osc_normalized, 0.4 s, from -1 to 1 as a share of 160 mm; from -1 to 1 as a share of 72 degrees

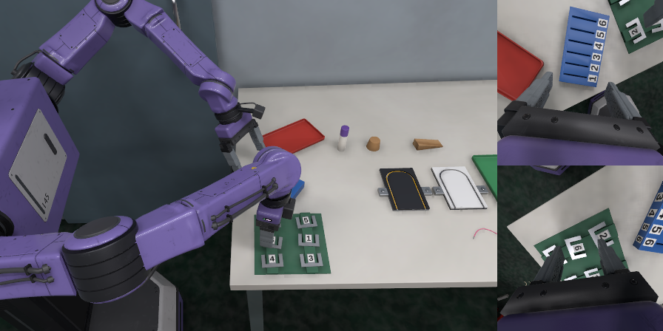R 592 -114 42, -5 2 -100, 40 92 -1, 61. L 573 104 67, 30 -28 -91, -68 -73 0, 94. Camera 511 -571 746, 6 69 -72, 99 -13 -4

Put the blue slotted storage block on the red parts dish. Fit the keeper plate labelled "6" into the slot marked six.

[0.005, 0.002, 0.005, -0.020, 0.006, -0.515, -0.32, 0.000, 0.000, 0.000, 0.000, 0.000, 0.000, -1.00]
